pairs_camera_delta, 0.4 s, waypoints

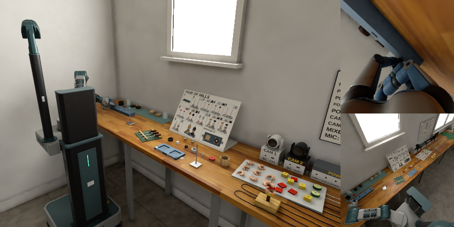R -589 -95 2237, 59 24 77, -73 -24 63, 9, tips 0 -13 157, -23 0 98, 0 15 157, 14 0 132. Base. Camera 1558, 2 -94 -33

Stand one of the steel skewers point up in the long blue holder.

position x=+0 y=+0 z=+0 rotation rx=-0.1 ry=+0.5 rz=+0.2 grip=+19 thumb thumb_x=+0 thumb_y=-12 thumb_z=-2 index index_x=-1 index_y=+0 index_z=+1 middle middle_x=+0 middle_y=+8 middle_z=+0 ring ring_x=+3 ring_y=+0 ring_z=-2 | base forward=+0 left=+0 turn_left=+0.0
